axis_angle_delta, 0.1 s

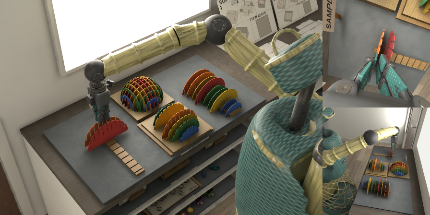R 684 365 897, 0 0 -100, -100 -5 0, 10. Base. Camera -450 907 2063, 59 -44 -67, -60 -80 0

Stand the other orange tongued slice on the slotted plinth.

position: -0.1 0.0 -1.3; rotation: -0.31 -0.92 0.24 0.1
